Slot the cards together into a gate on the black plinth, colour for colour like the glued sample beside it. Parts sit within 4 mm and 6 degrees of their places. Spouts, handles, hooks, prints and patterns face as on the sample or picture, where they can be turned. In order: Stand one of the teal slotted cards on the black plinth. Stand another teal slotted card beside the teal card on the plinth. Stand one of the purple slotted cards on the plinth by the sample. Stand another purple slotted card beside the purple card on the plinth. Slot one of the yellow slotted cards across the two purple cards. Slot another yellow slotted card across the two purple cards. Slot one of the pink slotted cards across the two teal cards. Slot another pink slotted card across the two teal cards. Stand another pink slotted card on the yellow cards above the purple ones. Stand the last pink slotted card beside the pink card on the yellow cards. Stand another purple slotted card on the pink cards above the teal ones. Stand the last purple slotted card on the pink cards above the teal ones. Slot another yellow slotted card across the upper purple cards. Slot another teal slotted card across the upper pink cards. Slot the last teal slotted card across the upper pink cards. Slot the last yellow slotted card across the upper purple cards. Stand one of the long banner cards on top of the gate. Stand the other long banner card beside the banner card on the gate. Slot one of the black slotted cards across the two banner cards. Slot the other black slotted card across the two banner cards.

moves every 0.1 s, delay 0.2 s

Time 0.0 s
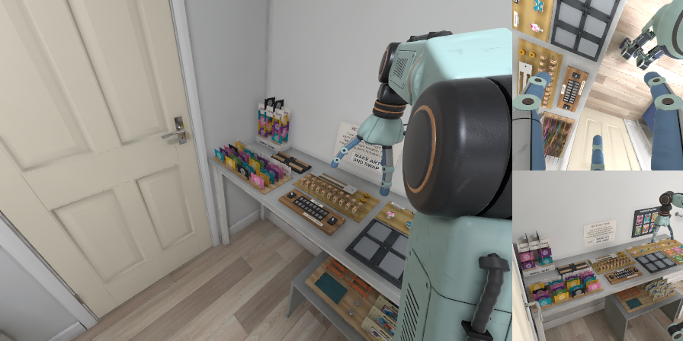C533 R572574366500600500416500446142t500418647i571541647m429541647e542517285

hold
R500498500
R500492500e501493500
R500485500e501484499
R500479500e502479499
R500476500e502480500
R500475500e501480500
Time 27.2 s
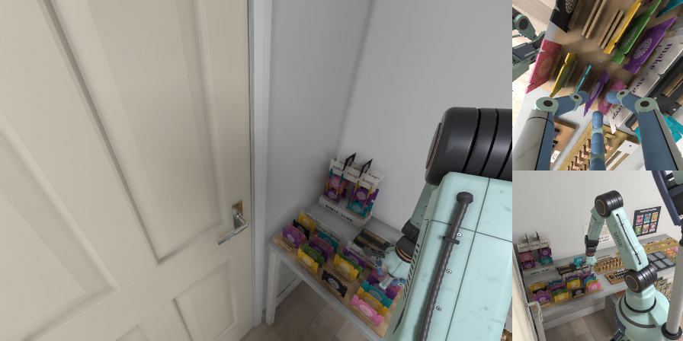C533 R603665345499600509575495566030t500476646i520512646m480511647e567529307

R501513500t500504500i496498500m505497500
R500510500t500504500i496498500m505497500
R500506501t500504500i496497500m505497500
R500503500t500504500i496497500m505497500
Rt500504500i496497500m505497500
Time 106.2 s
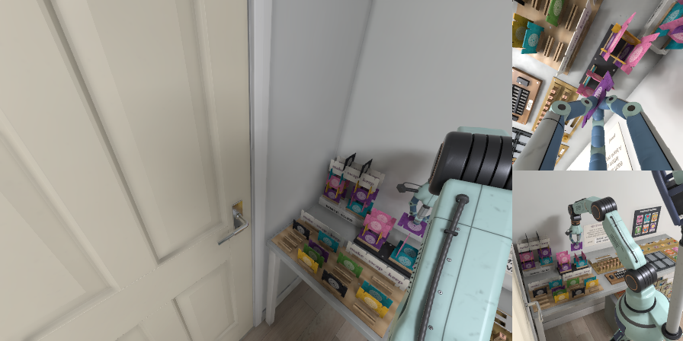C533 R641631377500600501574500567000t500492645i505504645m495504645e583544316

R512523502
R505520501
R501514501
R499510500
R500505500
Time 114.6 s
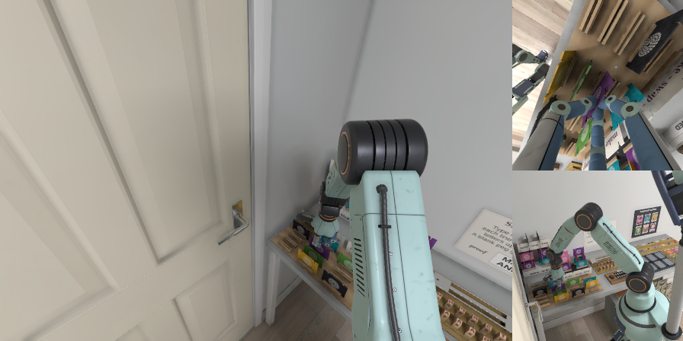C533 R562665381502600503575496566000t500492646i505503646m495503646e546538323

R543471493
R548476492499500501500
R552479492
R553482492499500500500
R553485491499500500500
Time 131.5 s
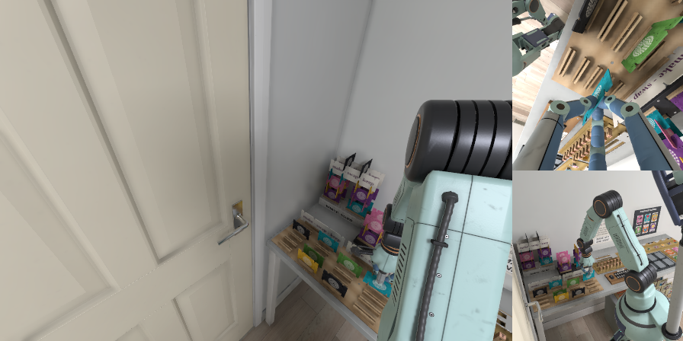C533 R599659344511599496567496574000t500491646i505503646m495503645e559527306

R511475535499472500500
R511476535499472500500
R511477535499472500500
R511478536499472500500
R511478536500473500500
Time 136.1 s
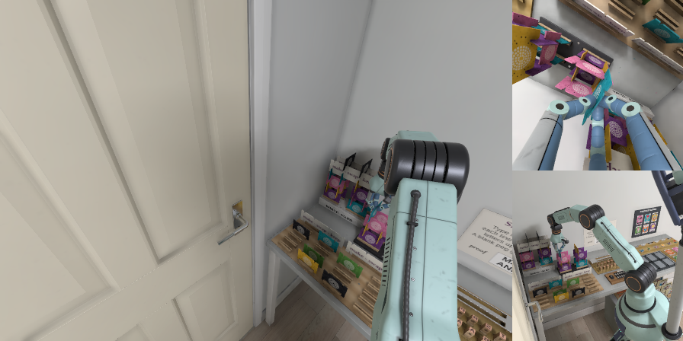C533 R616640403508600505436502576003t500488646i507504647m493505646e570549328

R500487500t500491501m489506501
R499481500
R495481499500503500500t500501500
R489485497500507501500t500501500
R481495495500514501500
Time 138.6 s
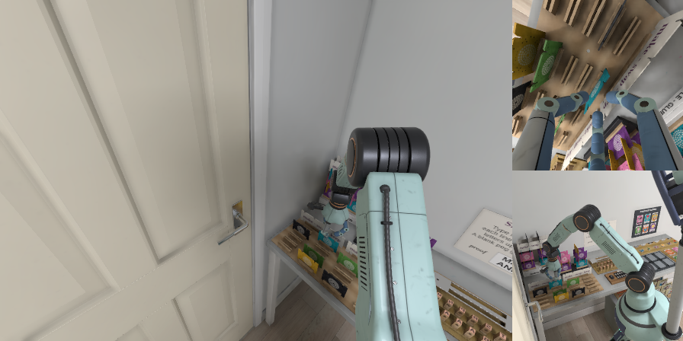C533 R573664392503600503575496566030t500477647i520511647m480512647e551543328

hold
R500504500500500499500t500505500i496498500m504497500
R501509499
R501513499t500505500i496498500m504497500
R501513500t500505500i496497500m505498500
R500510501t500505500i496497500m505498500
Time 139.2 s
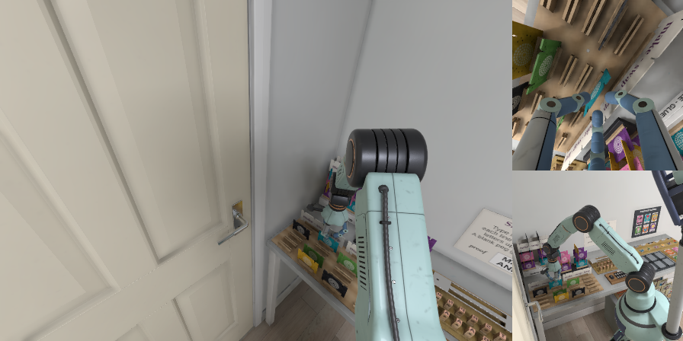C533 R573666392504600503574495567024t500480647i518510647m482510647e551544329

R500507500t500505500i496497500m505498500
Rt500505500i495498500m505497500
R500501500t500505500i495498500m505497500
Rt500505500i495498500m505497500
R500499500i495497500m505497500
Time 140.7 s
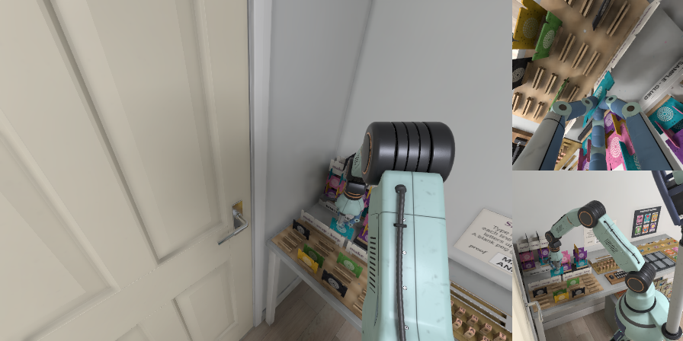C533 R586649392503600503566495575000t500493646i505504646m495504646e557538322

R523477500499473500500
R523477500499473499500
R524477500499473499500
R525477500499472500500
R525478501499472500500
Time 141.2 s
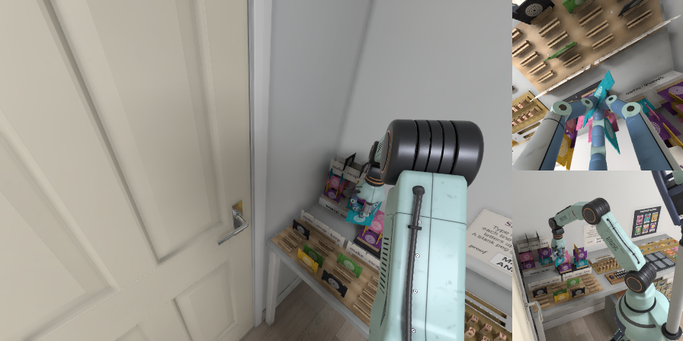C533 R598637392501600503526497597000t500493646i505504646m495504646e561537320

R526479501499472500500
R526481500499473500500
R528482500499473499500
R529488501499474499500
R528496501499475500500
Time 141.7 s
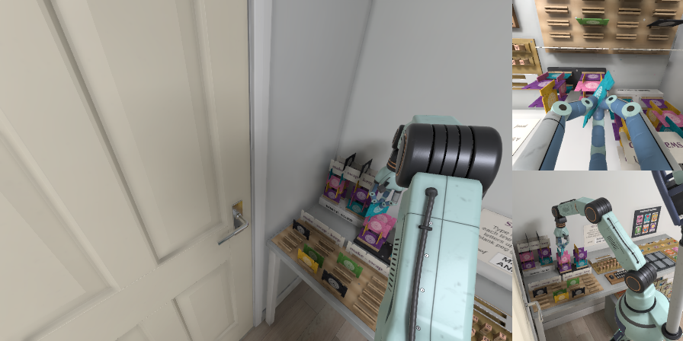C533 R612625392500600502473498596000t500493646i505504646m495504646e568539319

R521510501499479500500
R514522501499483500500
R507523500500490499500
R502520500
R499512500
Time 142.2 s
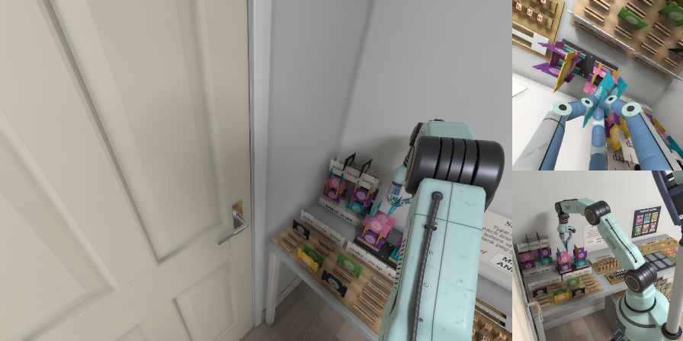C533 R625626392499600499436500577000t500493646i505504646m495504646e576546323

R500507500
R500503500
R500502500
hold
R500500500
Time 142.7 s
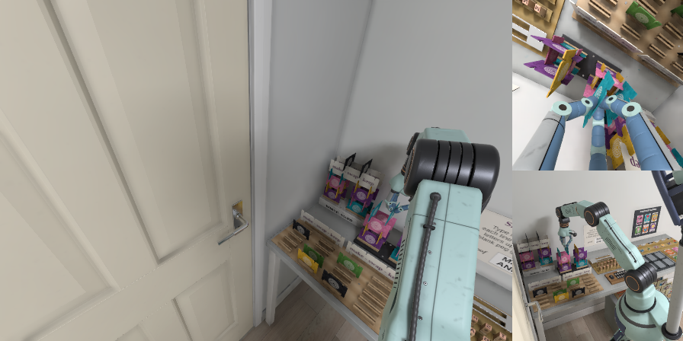C533 R626633392500600500434500575000t500493646i505504646m495504646e576547324

hold
R502501501499501500500
R503502502
R502504503499501500500
R501505501
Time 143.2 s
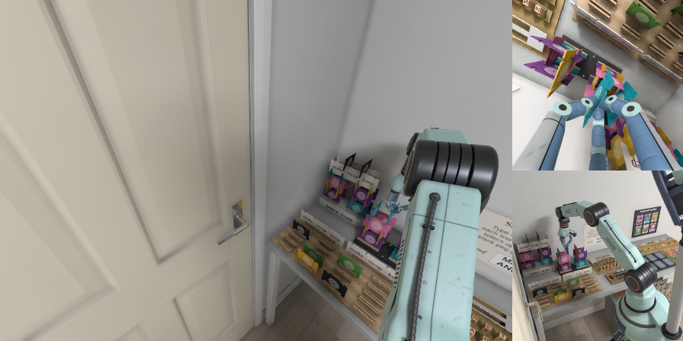C533 R626633392500600499434501575000t500493646i505504646m495504646e577548324

R501505500
R500505500
R500505500
R500505500
R500505500
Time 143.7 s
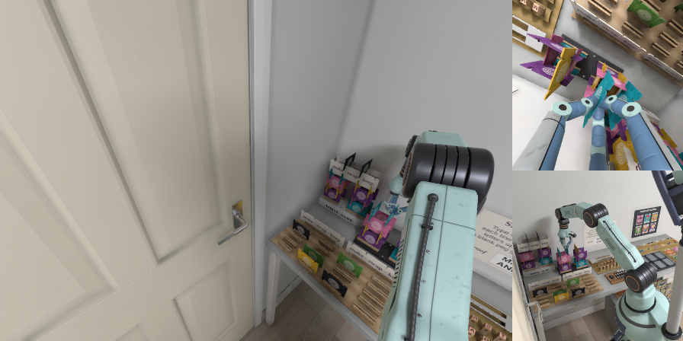C533 R627636393500600499435501576000t500493646i505504646m495504646e578550325

R500504500
R499503499
R498503498
R497503497
R497503497
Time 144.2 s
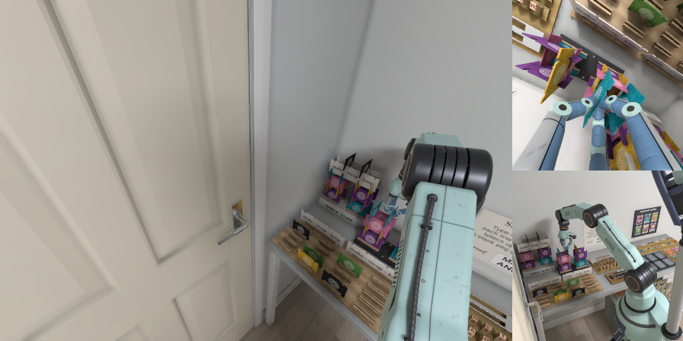C533 R626638393500600498435501576000t500493646i505504646m495504646e578550326

R499504500499500499500
R501504502
R501502502499500499500
hold
hold
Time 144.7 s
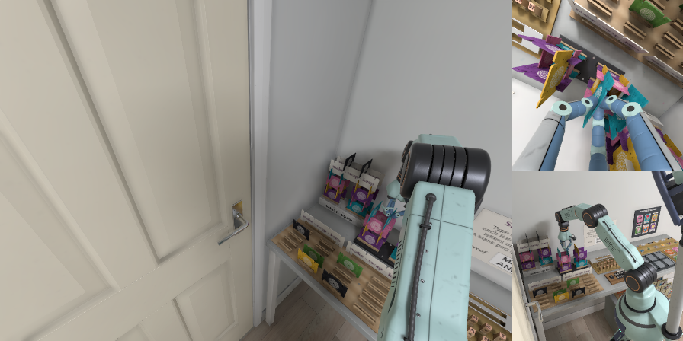C533 R626640392502600497435503576000t500493646i505504646m495504646e577551326

Rt500519488i477486482m523485481
R500499500t500507497i492495495m509495495
Rt500499500i501500500m499500500
R500498500t500497500i502501500m497501500
R500496500t500496499i504502499m496502499
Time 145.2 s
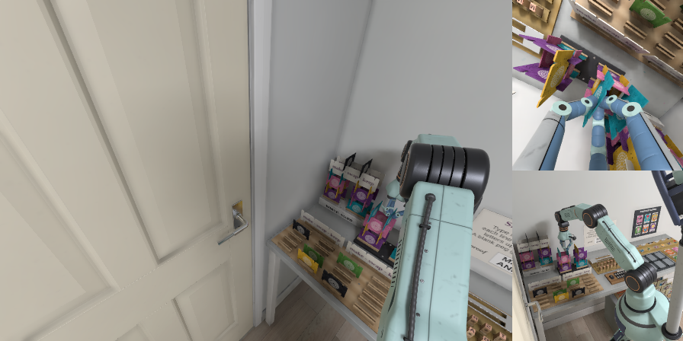C533 R626640392502600497435503576000t500491647i506505646m495505646e577551326

R500493500t500485499i512506500m487506500
R500487500t500485499
R498481500t500491500i509505501
R489484497500502500500
R478491493500506500500t500501501i502501500m498501500
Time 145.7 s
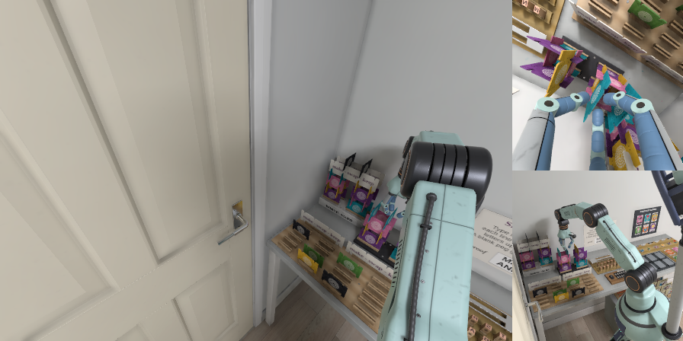C533 R626635392502600497435503576026t500476646i517510646m483510646e577549325

R466499490501514500500
R458506488501522500500i501500500
R456510487501525500500
R456512486501527500500
R456514486501527501500
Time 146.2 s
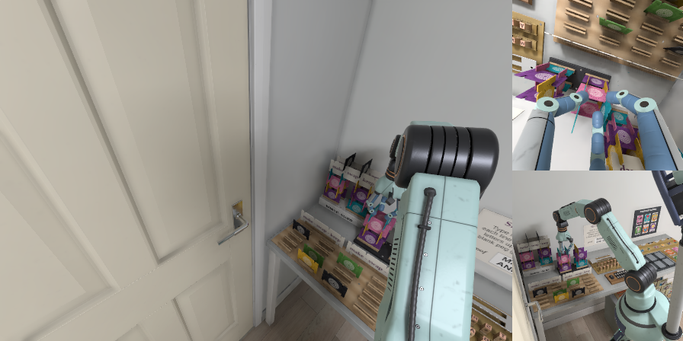C533 R607634387502600499460502592030t500476647i520512646m480512647e565538319

R455515487501528501500
R455515487502528500500
R457515487502527500500
R457516487501527501500
R457517488501527501500
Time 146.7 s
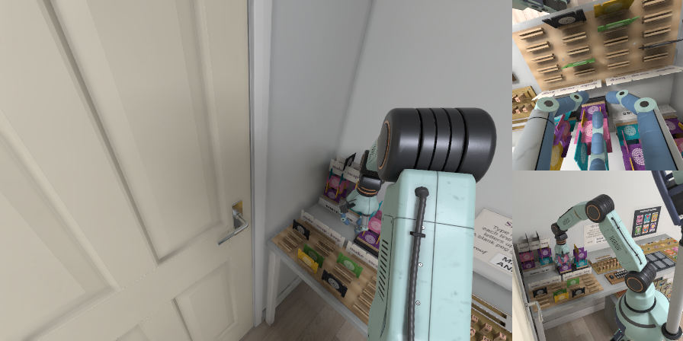C533 R582643380502600501512499599031t500476647i520512646m480512647e553530313

R457517488501528501500
R458518487502528501500
R458520487502527500500
R460521488501525500500
R466523491501519501500
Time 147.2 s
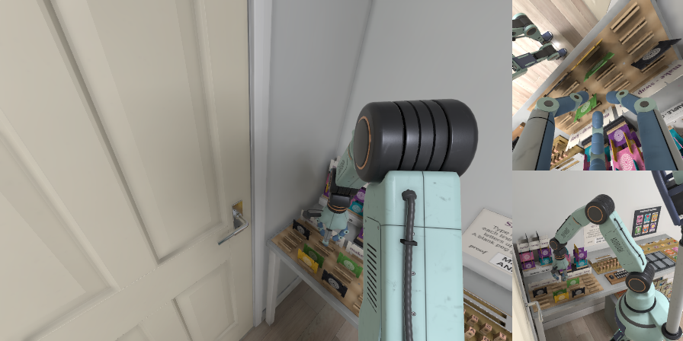C533 R561652374503600503555496583031t500476647i520512646m480512647e545528311

R475524493501511501500
R487520496500505501500
R497513499
R500506500500500500500
hold
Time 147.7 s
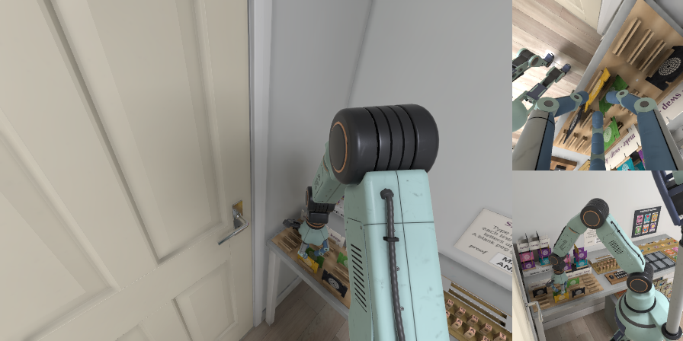C533 R548663370503600503574496567031t500476647i520512646m480512647e538531315

R500500500
hold
Rt500505500i496498500m504497500
R500504500
R501509500t500506500i496497500m504497500
R501513501500501500500t500505500i496497500m504498500
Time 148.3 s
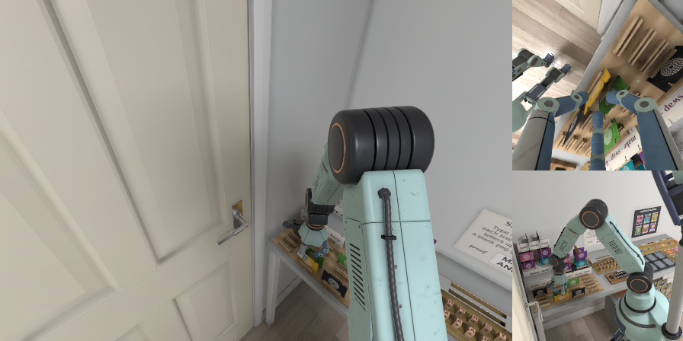C533 R548664370503600503574495567029t500477647i519511647m481511647e538532316

R500514501t500505500i496497500m504498500
R500511500t500505500i496498500m505498500
R500507500t500505500i495498500m505497500
R500503500t500505500i495498500m505497500
Rt500505500i495497500m505497500
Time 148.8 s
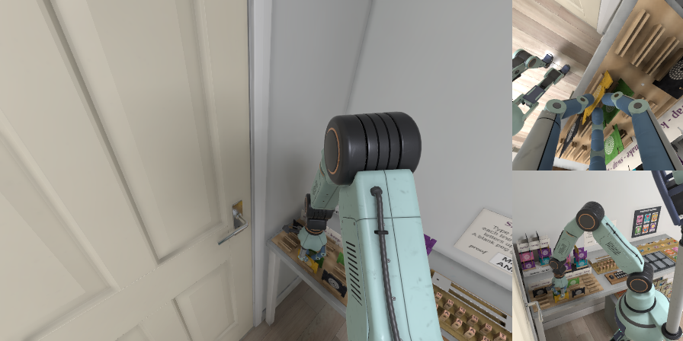C533 R548671370503600503575496566012t500487647i513507647m488507647e539536320

Rt500506500i495497500m505497500
R500499500t500500499i495497499m500500499
R500496500t500503498i498498498m503498498
R500490500t500513493i487491491m514490491
R502479500500499500500t500523487i477485482m525484481
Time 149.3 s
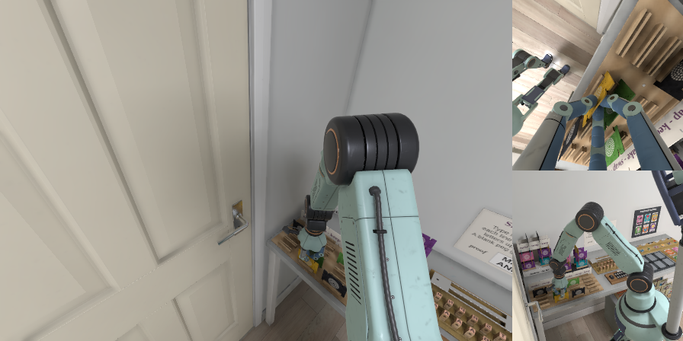C533 R548671370503600503575495566003t500490648i508506648m492506648e539536320

R506469500500497500500t500527481i471482473m530481473
R516461499500491500500t500526482i471482473
R527459499499485500500
R536462500499480500500
R542467500499478500500
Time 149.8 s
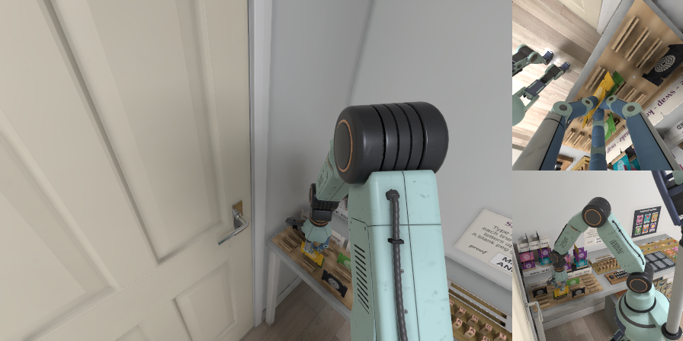C533 R551657370503600504570495571000t500493646i505505646m495505646e540529312

R545471500499478500500
R546474499499477500500
R548476499499476499500
R549478499499477499500
R550479500499477499500
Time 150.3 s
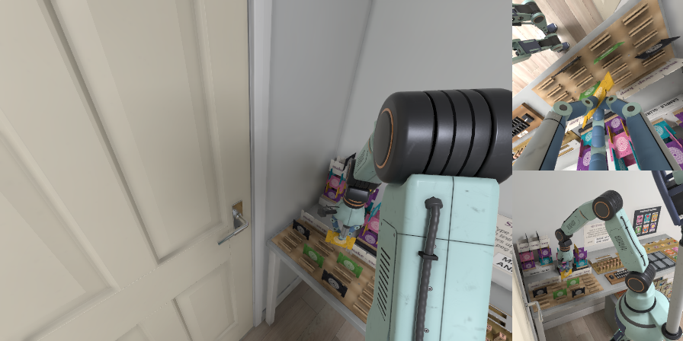C533 R574639369501600503536497593000t500493646i505505646m495505646e548524303

R550480500499477499500
R551481499499477499500
R551482499499477499500
R552483500499477499500
R552485500499477500500
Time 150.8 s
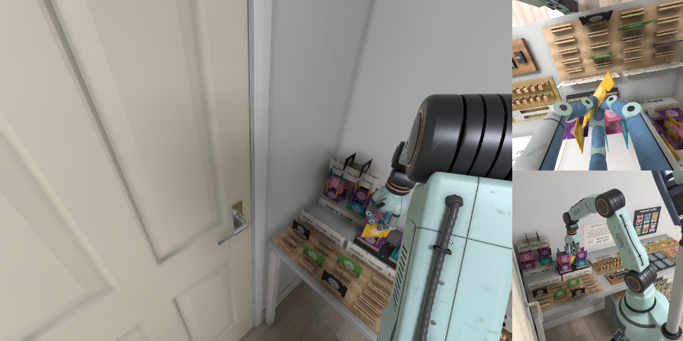C533 R601628369500600502493498600000t500493646i505505646m495505646e558525304

R552489500499477500500
R552492499500477499500
R550499499500479499500
R547506500499482499500
R535518500499487499500
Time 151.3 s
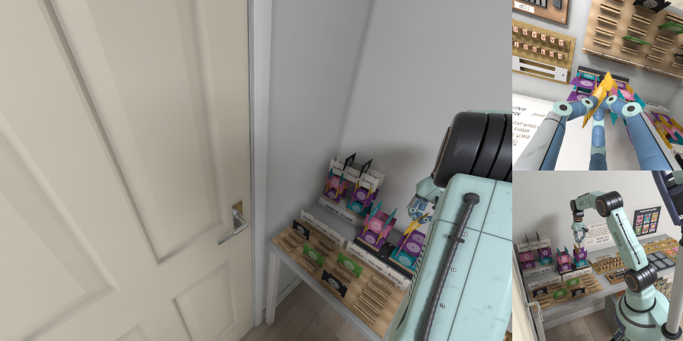C533 R630620368499600500451499587000t500493646i505505646m495505646e573532308

R521526500500492499500
R510524500
R503518500
R500512500
R499507500
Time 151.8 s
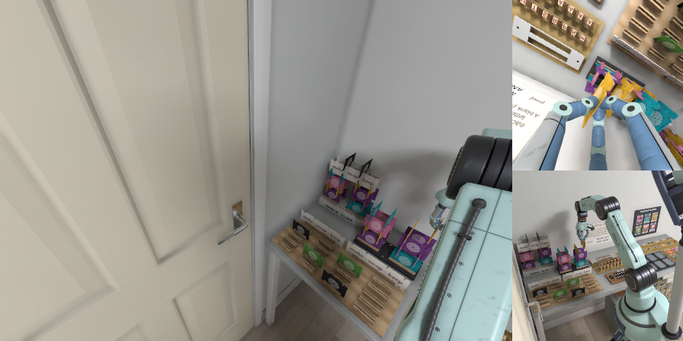C533 R647629368500600499434500575000t500493646i505505646m495505646e585542312

R499503500
hold
hold
R500500500
R500502500
R500504499499500499500
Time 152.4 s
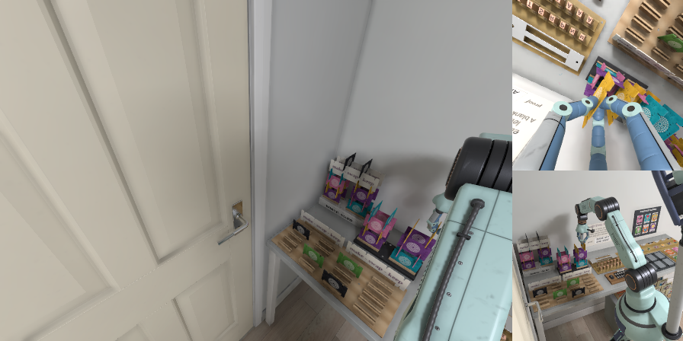C533 R647633368500600500434500575000t500493646i505505646m495505646e585542313

R500505499
R499505500
R499505500
R500505500
R500505500
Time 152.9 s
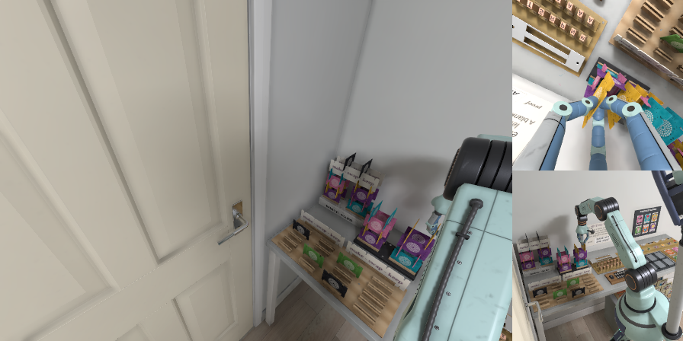C533 R647635368501600499434502575000t500493646i505505646m495505646e585543314

R500504500
R500504500
R500504500
R500504500499500500500
R500505500499500499500
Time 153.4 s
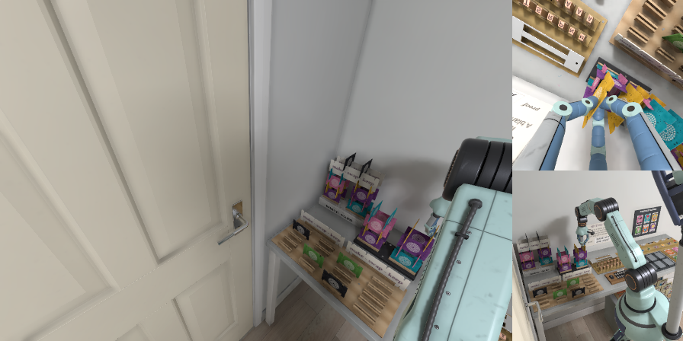C533 R647638368501600499434502575000t500493646i505505646m495505646e586544314

R500505501
R500505501499500499500
R501503500
hold
R500500500i472482474
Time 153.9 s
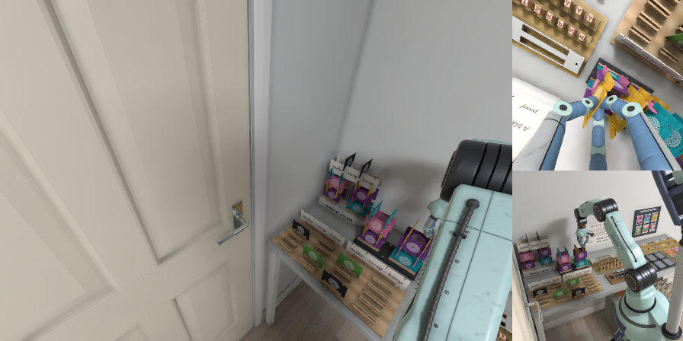C533 R647640368502600497434504575000t500493646i505505646m495505646e586545315

hold
hold
hold
hold
hold
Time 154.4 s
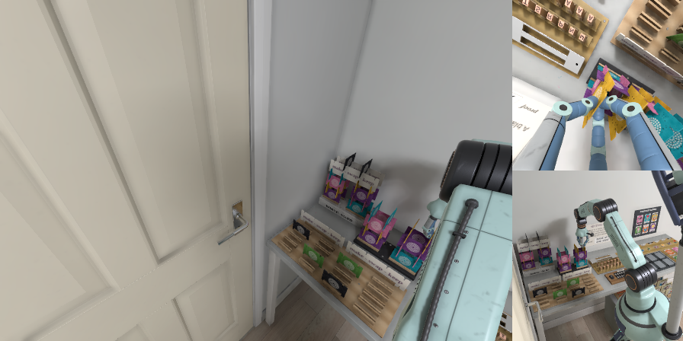C533 R647640368502600497434504575000t500493646i505505646m495505646e586545315

Rt500515491i483489487m517489487
R500499500t500501499i498499499m502499499
Rt500498500i502501500m498501500
R501498500t500497500i503502500m497502500
R501496499t500492500i507504500m493504500
R500493499t500485499i512506500m488506500
R499485500t500488500
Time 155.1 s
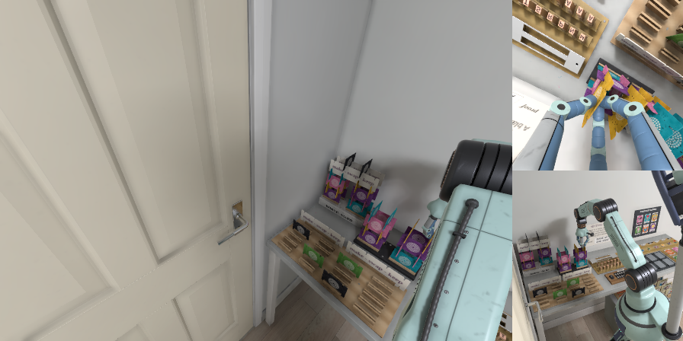C533 R647640368502600497434504575004t500490647i507506646m493506646e586545315

R498478500500501500500t500494500m492503501
R491476500501507500500i504501501
R482480499501514500500
R473489499501521500500m499500500
R468499498501526501500
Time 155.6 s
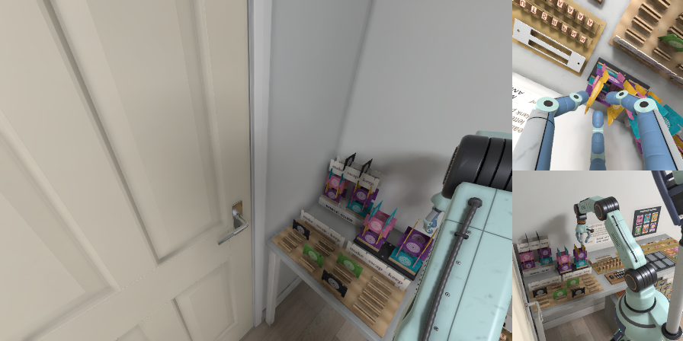C533 R645631368502600498437503578030t500476647i519512646m481512647e583541313

R466505498501528501500
R467509498502528500500
R468512499502528500500
R469515499501529501500
R472520499501529501500
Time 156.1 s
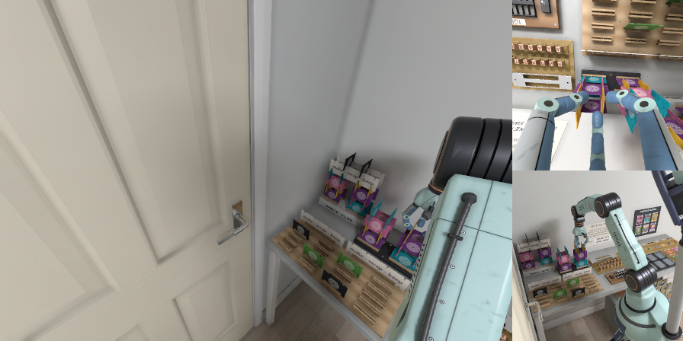C533 R628630367502600499480501598031t500476647i520512647m480512647e572533309

R476523499502528500500
R479526498502528500500
R482529499502528500500
R487531500502528500500
R490533500502528501500
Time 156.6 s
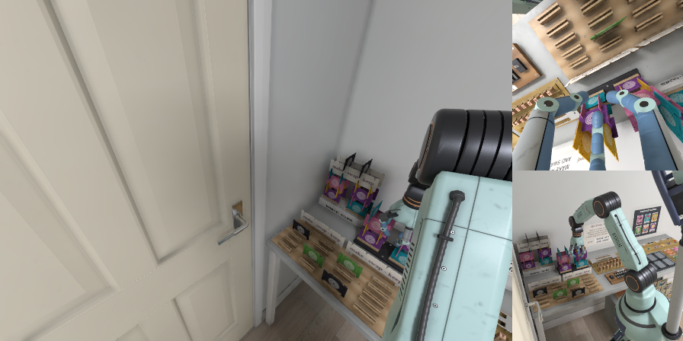C533 R614641366502600502533498594031t500476647i520512647m480512647e566531309

R494534499501524501500
R497533499501518500500
R498526500501510500500
R499517500
R500508500500501500500
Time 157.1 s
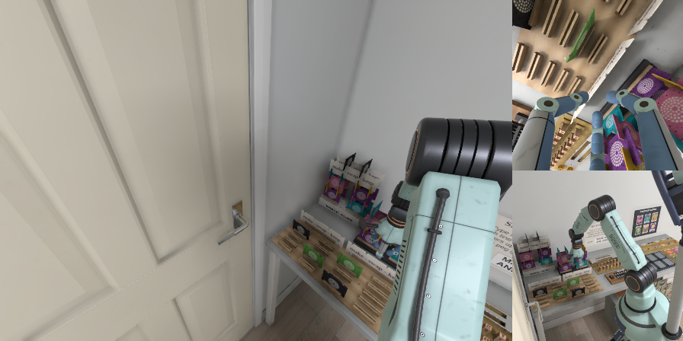C533 R609660366503600503572496569031t500476647i520512647m480512647e568536316

hold
hold
hold
R501505500t500505500i495497500m505497500
R501510500
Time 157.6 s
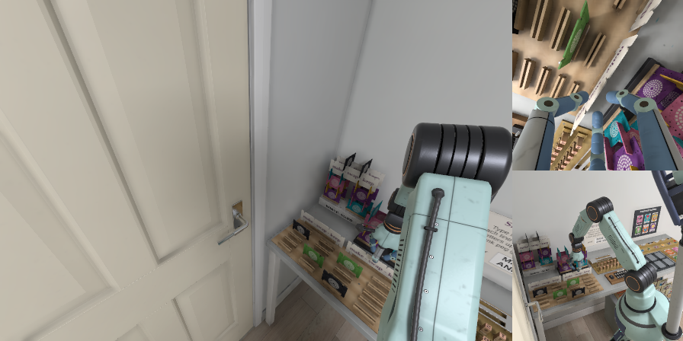C533 R609664366503600503575496566031t500476647i520512647m480512647e569538318

R501513500t500505500i495497500
R501513499t500505500i495497500m505497500
R501510500t500505500i495497500m505497500
R500507500t500505500i495497500m505497500
Rt500505500i495497500m505497500
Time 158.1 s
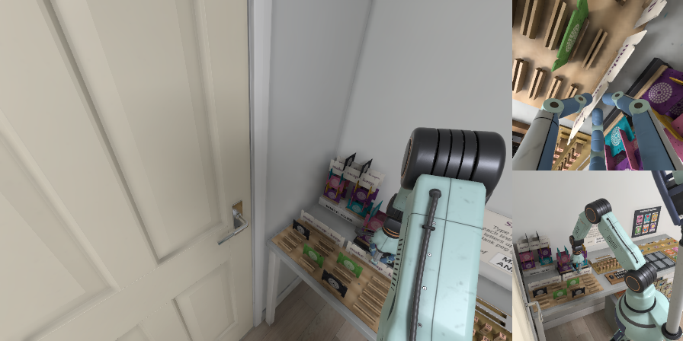C533 R609670366503600503575496567016t500484647i514508647m486508647e571541320

Rt500505500i495497500m505497500
Rt500505500i494497500m505497500
R500499500t500501500i494497499m505497499
R500495500t500506497i492495495m507495495
R500488500t500516491i482488486m519489486
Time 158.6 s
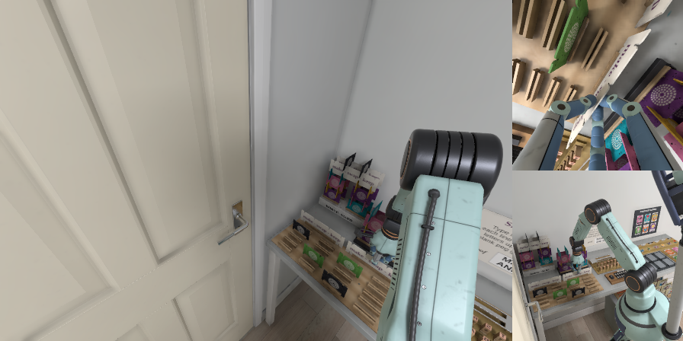C533 R609671366503600503575496567003t500489648i507505648m492505648e571542321

R500475500t500524484i472483474m528484475
R501463500t500525482i471483472m530483473
R503454502t500525483i471483473
R505448505499500501500
R509447508
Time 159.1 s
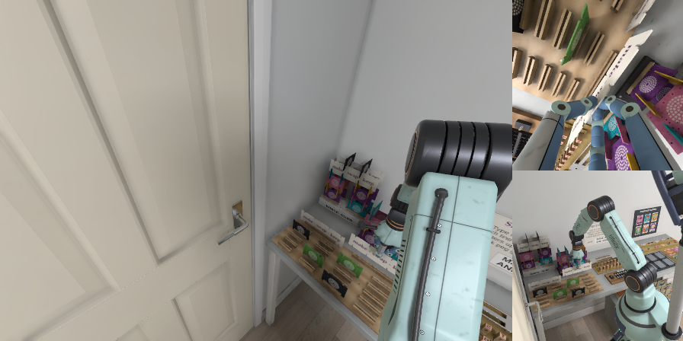C533 R610658366503600503574496567000t500492646i504504646m494504646e568537316

R513449511499500501500
R518452515499500501500
R523455520499499501500
R528462524499499501500
R532467528499500501500
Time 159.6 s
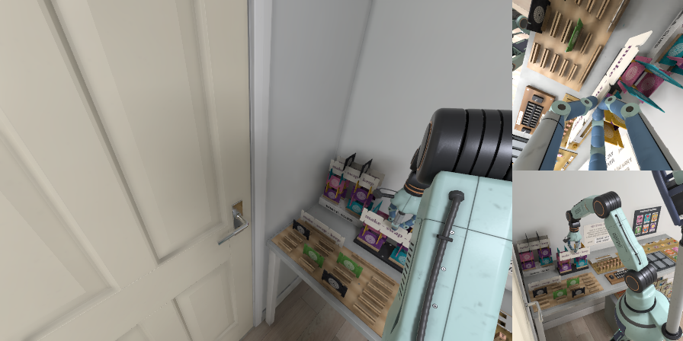C533 R617629373501600502574497567000t500492646i504504646m495504646e566530309

R534474529499500501500
R533483528
R527497523
R519509517500500500500
R510517509
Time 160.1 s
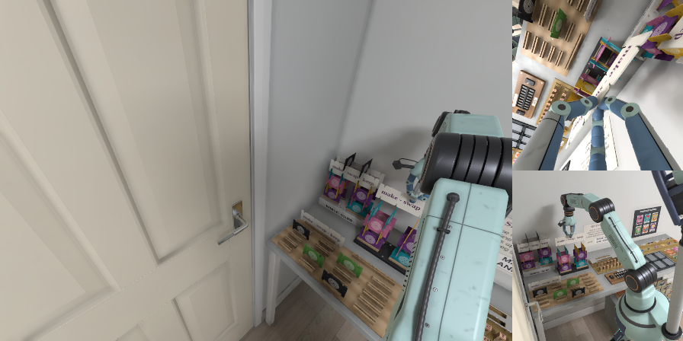C533 R633615387500600500574500567000t500492646i504504646m495504646e578542318

R503519503
R500514501
R500509500
hold
hold
